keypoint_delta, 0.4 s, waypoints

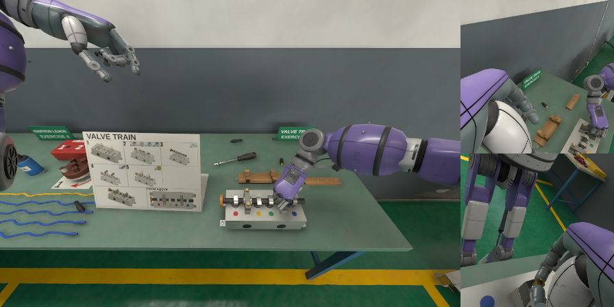R 175 466 260, -2 100 -4, -72 -4 -69, 0, tips 18 36 105, 19 56 107, 7 44 63, -10 41 56. L -224 87 345, 49 77 -40, -64 0 -77, 25, tips 15 -19 125, 15 -75 125, 6 -43 74, -10 -40 66. Base. Head 0 42. Camera 575, 0 67 74, 100 0 0

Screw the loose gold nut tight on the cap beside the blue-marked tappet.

R505500498505501494485500524t501507496i502492496m500501499r500502499 L500500500503500504497500497t500500500i500500500m500500500r500500500 B500500500 E500500
